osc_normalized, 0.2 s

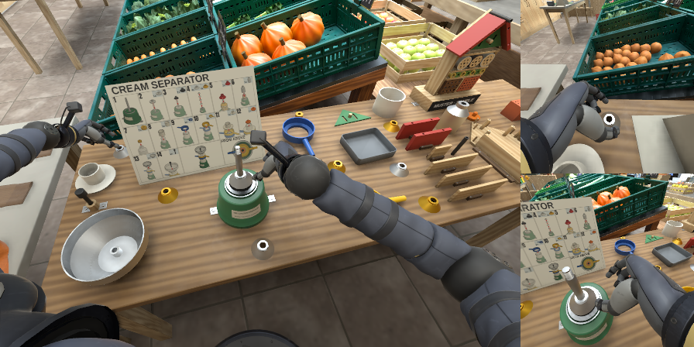R 514 115 945, 11 58 -81, 99 -15 3, 32, tips 15 14 124, 15 79 125, 7 43 71, -10 40 62, -22 39 56. L 592 650 848, 42 -39 -82, -68 -73 1, 35, tips 15 -12 124, 15 -81 125, 6 -44 74, -10 -40 66, -22 -39 60. Base. Head 14 50. Camera 124 20 1406, 62 16 -77, 25 -97 0

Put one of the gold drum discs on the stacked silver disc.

[0.171, -0.210, -0.059, -0.004, 0.006, -0.057, 0.28, 0.000, 0.000, 0.000, 0.000, 0.000, 0.000, 0.000, 0.000, 0.000, 0.000, -0.005, 0.012, 0.003, -0.004, 0.015, 0.000, 0.000, 0.000, 0.000, 0.000, 0.000, 0.27, 0.000, 0.000, 0.000, 0.000, 0.000, 0.000, 0.000, 0.000, 0.000, 0.000, 0.000, 0.000, 0.000, 0.000, 0.000, 0.000, 0.000, 0.000, 0.000, 0.000]
